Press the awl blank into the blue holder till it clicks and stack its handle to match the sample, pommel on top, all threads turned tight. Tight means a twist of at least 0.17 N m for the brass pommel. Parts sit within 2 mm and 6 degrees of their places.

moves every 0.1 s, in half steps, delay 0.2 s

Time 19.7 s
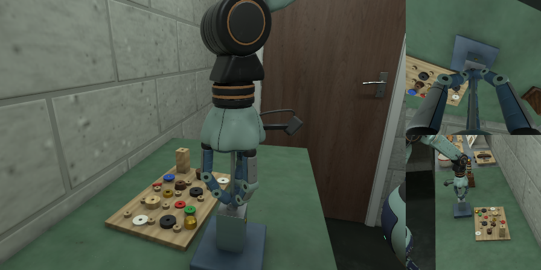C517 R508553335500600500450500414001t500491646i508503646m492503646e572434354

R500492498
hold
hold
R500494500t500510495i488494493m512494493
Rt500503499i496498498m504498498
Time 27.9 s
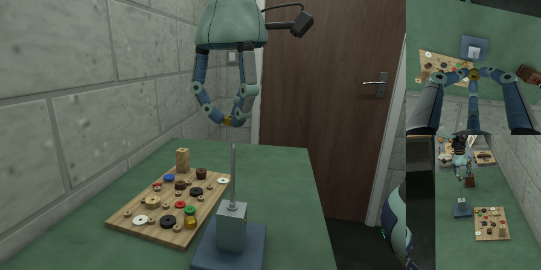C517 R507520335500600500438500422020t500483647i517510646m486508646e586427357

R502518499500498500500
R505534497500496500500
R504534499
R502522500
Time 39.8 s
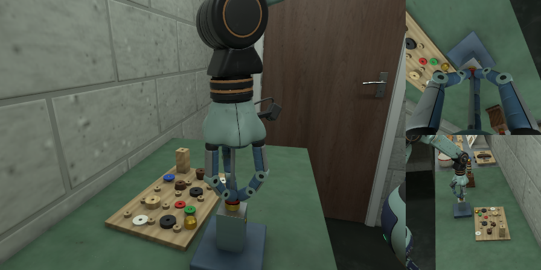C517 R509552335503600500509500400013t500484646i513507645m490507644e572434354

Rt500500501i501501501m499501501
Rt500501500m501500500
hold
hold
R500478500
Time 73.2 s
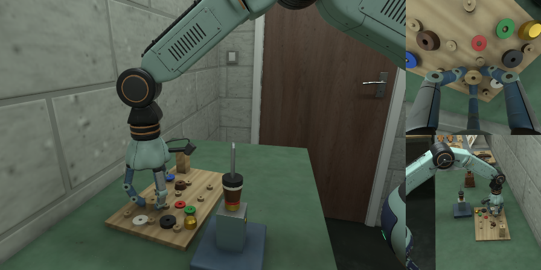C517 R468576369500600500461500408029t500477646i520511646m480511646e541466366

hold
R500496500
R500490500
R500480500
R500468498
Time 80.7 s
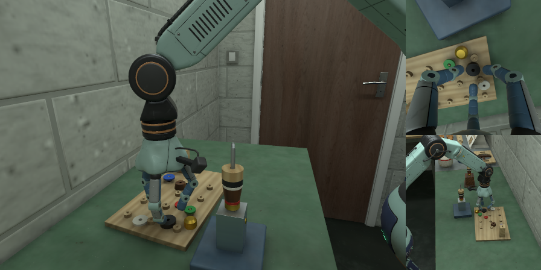C517 R478572352500600500407500464041t500471646i524514647m476514646e547457359

R500514500
hold
hold
Rt500505500i496497500m504498500
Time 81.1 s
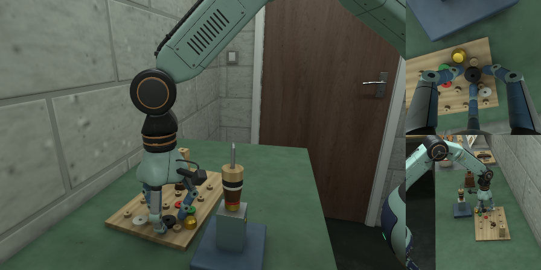C517 R478576352500600500407500464041t500471646i524514647m476514646e546459359

hold
Ri496497500
Rt500505500i495497500m504498500
Ri495498500m504498500
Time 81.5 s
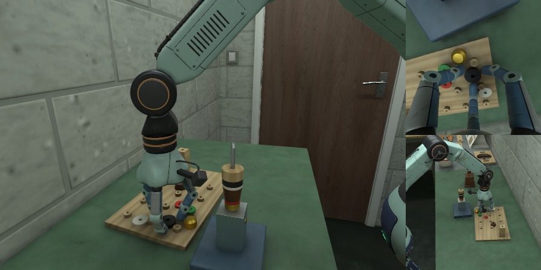C517 R478576352500600500407500464033t500475646i521512647m479512646e546459359

Rt500499500i499500500m501499500
Rt500503498i495497497m504498498
Rt500506497i491495495m508495496
Rt500510496i489493494m511494494
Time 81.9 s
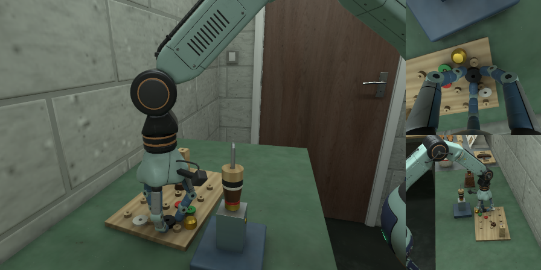C517 R478576352500600500407500464030t500476647i520511647m480512647e546458359

Rt500509497i490494495m510494495
hold
hold
R500496500
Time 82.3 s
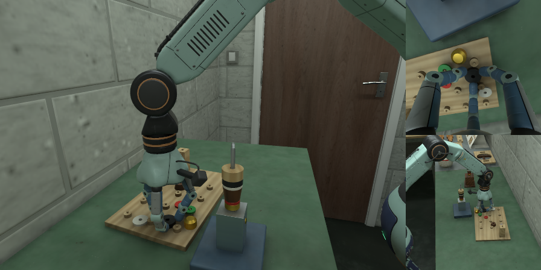C517 R478576352500600500407500464028t500478646i519510646m481511646e546459359

R500490500
R502480500
R502468500
R502450499
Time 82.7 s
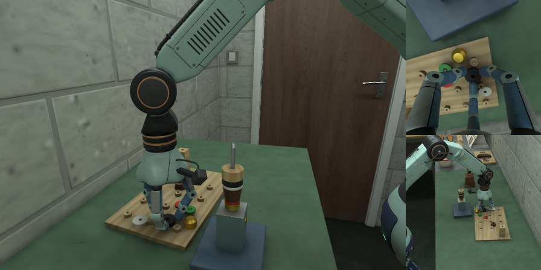C517 R478575352500600500407500464028t500478646i519510646m481511646e547457359

R505434495
R515418491
R524408488
R531404483
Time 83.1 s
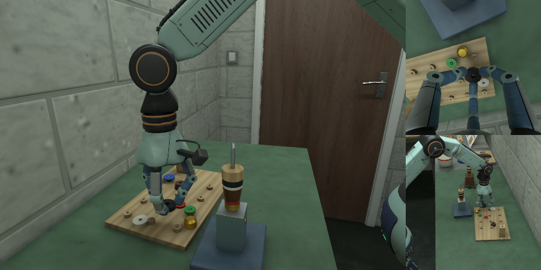C517 R479562352500600500407500464027t500478646i519510646m481511646e553450359

R534406482
R536404480
R540406479
R548412475
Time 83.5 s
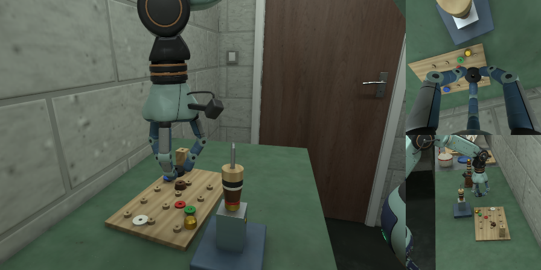C517 R486541348499600500407499464027t500478646i519510646m481511646e566439358

R554422468
R558442467
R558464467
R551484472
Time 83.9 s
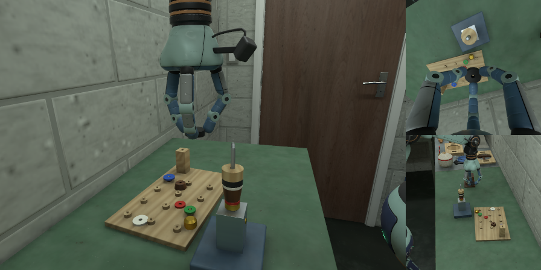C517 R497523342499600500407499464027t500478646i519510646m481511646e580430357

R538496479
R519500488
hold
hold
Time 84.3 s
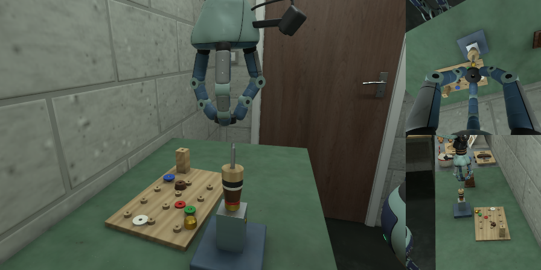C517 R507520337500600500407500464027t500478646i519510646m481511646e586427357

hold
R503520495501500496500
R506538491500500494500i490496496m508494496
R504534493
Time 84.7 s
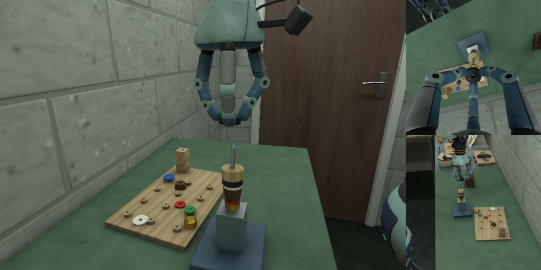C517 R507520336500600500407500464027t500478646i519510646m481511646e585427357

R503522497
R502518500
R500520500
R498532500
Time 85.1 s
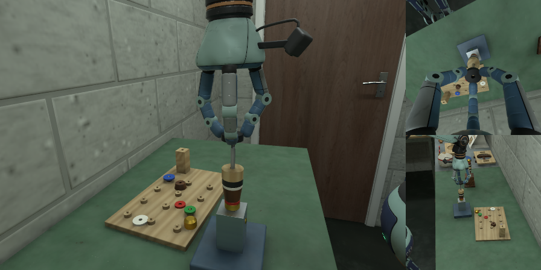C517 R508527335503600500407503464028t500478646i518511646m480511646e583428356

R500542500
R500540500
R500530500t500506497i493495497m507496497
R500518500t500502499i498498499m503499499
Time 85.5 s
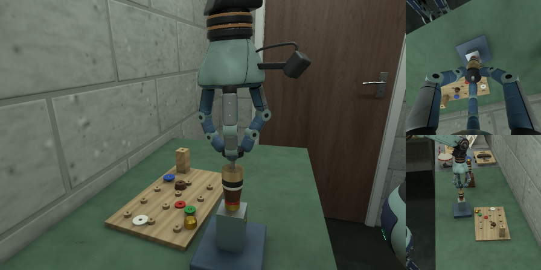C517 R508534335503600500407503464028t500478646i518511646m480511646e580430356

Rt500499500i501501500m499500500
Rt500497500i503502500m497501500
Rt500496500i503503500m496502500
Ri503502500
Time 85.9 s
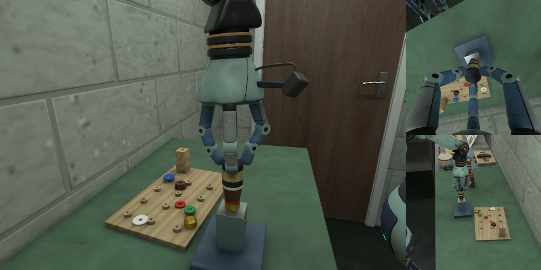C517 R508538335503600500407503464030t500477646i520511646m479511646e579430355

Rt500497500i503502500
hold
Ri502501500m499501500
hold
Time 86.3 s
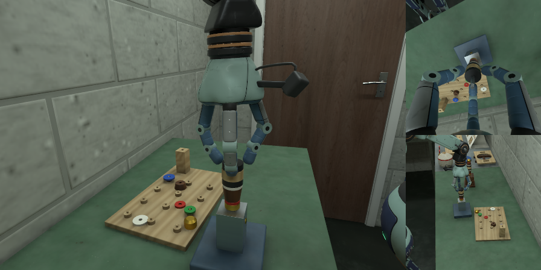C517 R508537335503600500407503464039t500472646i524514646m476513646e579430356

hold
R500478500
R498454501
R493438504
R483434508500498500500
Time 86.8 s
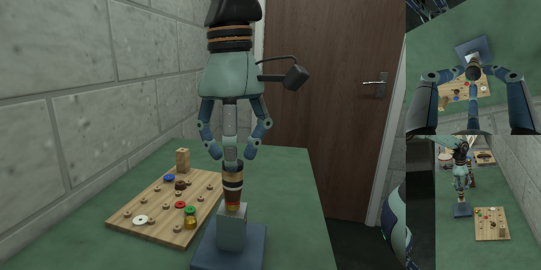C517 R508533335503600500407502464041t500472646i524514646m475514646e581429356

R456450518500492500500t500503499i496497499m504498499
R430478530500484500500t500503500i498498500m503499500
R416516536500476500500i497498499
R416544536500470502500t500501501i500500501m501500501
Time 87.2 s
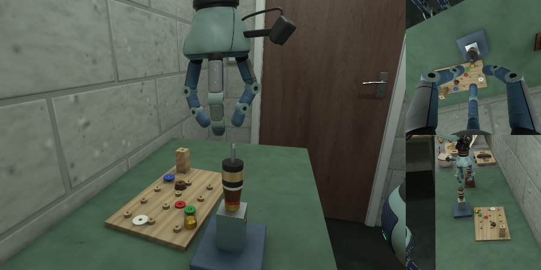C517 R499522339503600500409502458036t500474646i522513646m477513646e578431357

R423564534500468502500t500502499i497498499m503498499
R430574532500466502500t500499500i501501500m499500500
R432582530499464504500t500499500i500500501m500500501
R435584527499464504500t500499501i501501501m499501501
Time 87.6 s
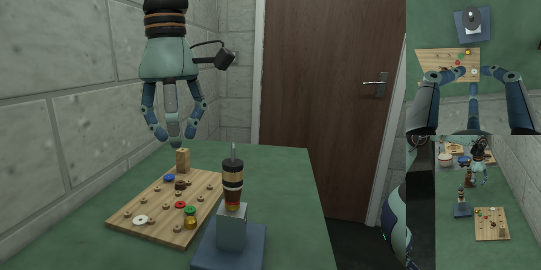C517 R482534347503600499422502438032t500476646i521512646m479512646e562442357

R440588526501466504500
R445590523501468504500
R456586520501472502500
R467578514500480502500
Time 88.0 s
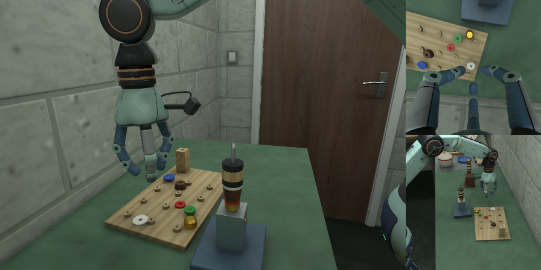C517 R469553352501600500440500420035t500475647i522513647m478513647e548456359

R482564508500488502500
R493546502
R498524501
hold
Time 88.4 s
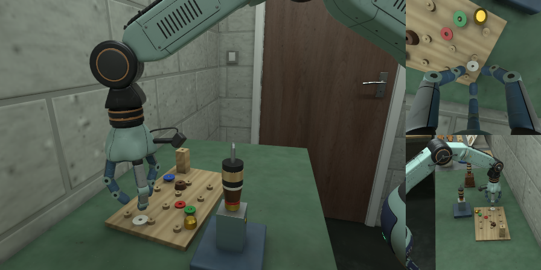C517 R464567354501600500449500414035t500475647i522513647m478513647e541465359

hold
hold
R500514500
R500528500
R500532500
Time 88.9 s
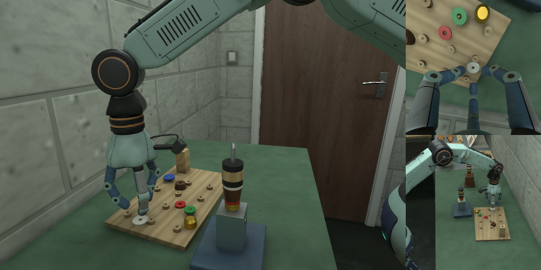C517 R464568354500600500449500414035t500475647i522513647m478513647e541466359

R500530500
R500522500
R500514500
R500508500
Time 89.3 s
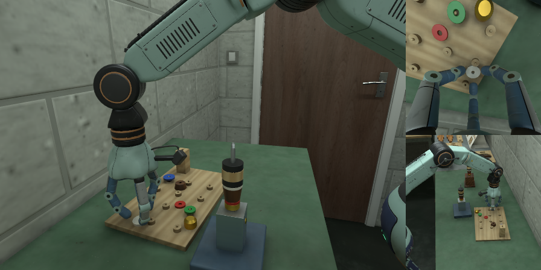C517 R464575354501600500449500414035t500475647i522513647m478513647e539469359

hold
hold
Rt500505500i496497500m504498500
hold
Rt500505500i496497500m504497500
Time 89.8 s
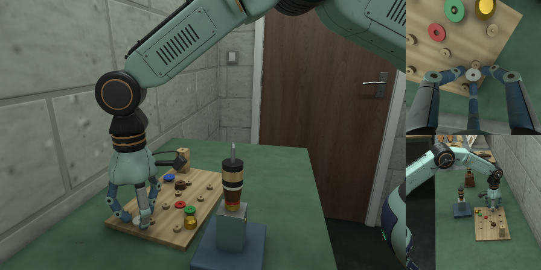C517 R464576354500600500449500414034t500475647i522513647m478513646e539470359

Rt500505500i495497500m504497500
Rt500501500m501499500
Rt500505498i493496497m506496497
R500502500t500505497i493496496m507496496
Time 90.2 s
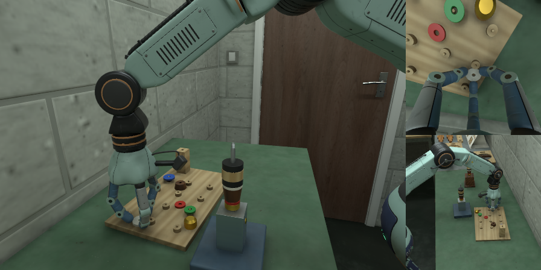C517 R464576354500600500449500414025t500480647i518510647m482511647e539469359

Rt500507497i492496496m508496497
Ri494497497
Rt500504499i493497497m507497498
Rt500504499i492496497m508496497
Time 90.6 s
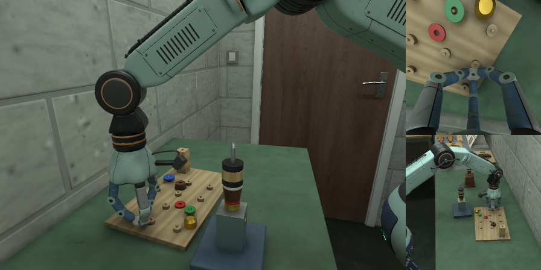C517 R464576354500600500449500414017t500485645i515508646m485508645e539469359

Rt500505498i491495496m509495496
R498500501500500500500t500506497i490495495m510495495
R496496501t500507497i489494494m511494495
R493484504t500508497i488494494m512494494
R488468505t500509496i487493493m513493493
R486450505t500510495i486492492m515493492
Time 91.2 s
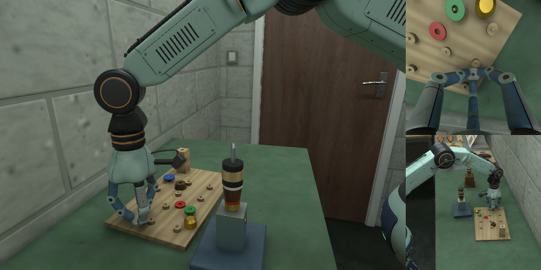C517 R463574355500600500449500414017t500485645i514508646m484508646e539469359

R491436502
R508420494t500508496i489493494m512494494
R531412485t500506497i491495495
R549410479t500496504i504503505m496503505
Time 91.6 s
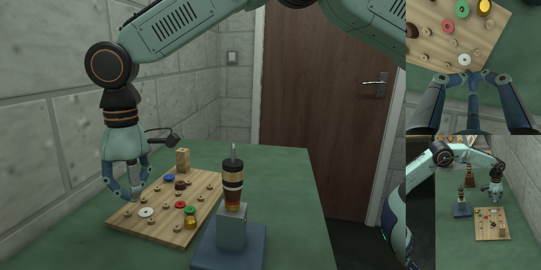C517 R462561355500600500449500414000t500492642i506503641m493503641e542464359

R560414474t500497504i504503505m497503505
R563418473i502502504m498502504
R546440481t500502502i499499502m502499502
R518476492t500504500i497498500m504498500
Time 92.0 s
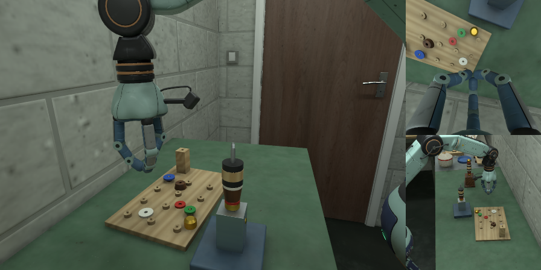C517 R474541350499600500449500414006t500489646i509506646m490505646e555448358

Rt500505500i496497500m505497500
Rm503498499
Rt500507497i491495495m509495495
R502500499t500505498i494497497m506497497
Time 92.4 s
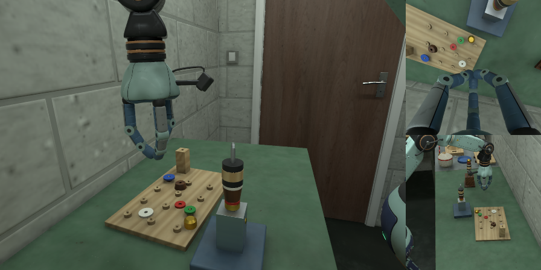C517 R476538349500600500449500414000t500492647i507504648m493504648e557445358

Ri494497497m506497497
hold
Rt500504498i495497497
Rt500499499i499499498m501499498
Rt500489499i509505499m491505499
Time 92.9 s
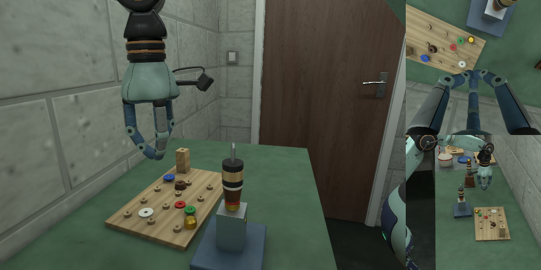C517 R476538349500600500449500414000t500493647i506504647m494504647e557445358

Rt500482500i516509500m484509500
Rt500483500i516509500m484509500
hold
Ri505503500m495503500
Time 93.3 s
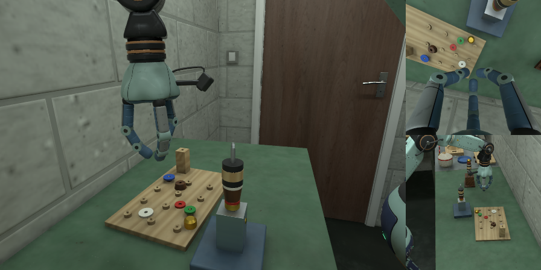C517 R476538349500600500449500414028t500477647i519511647m481511647e557445358

hold
R500500502500498500500t500501500
R492500508500488500500t500505498i495497498m505497498
R485500517500474500500t500502500i499499500m501499500
